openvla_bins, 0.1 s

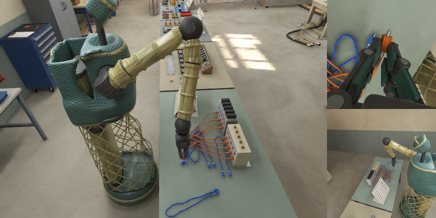R 116 270 1236, 5 80 59, -100 7 0, 13. Base. Camera 1141, -5 -76 -65

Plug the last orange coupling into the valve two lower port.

133 108 123 128 121 121 0 128 128 128
